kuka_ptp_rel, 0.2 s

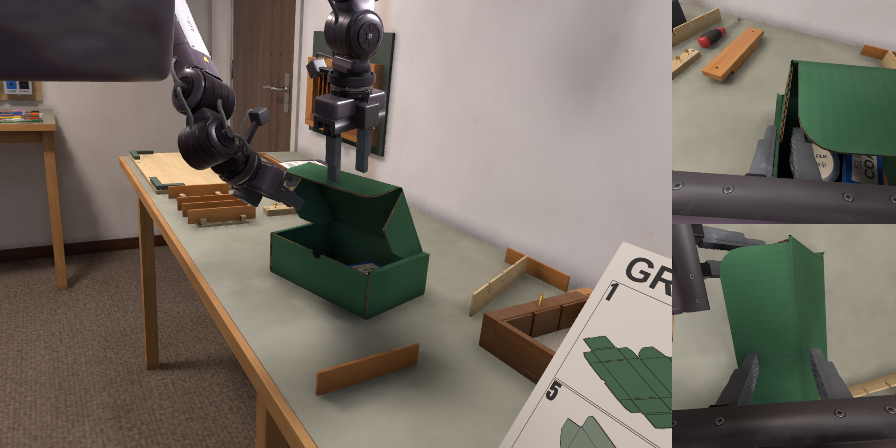R joints 100 19 -110 99 -66 0 80, 482 -20 210, 14 9 -99, 99 -2 14, 53. L joints 86 26 -137 117 -16 -78 147, 468 94 130, 83 0 -56, 0 -100 0, 15. Torso joints 830. Base. Camera -148 -599 394, 69 65 -31, 70 -71 7

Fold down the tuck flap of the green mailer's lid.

; hold
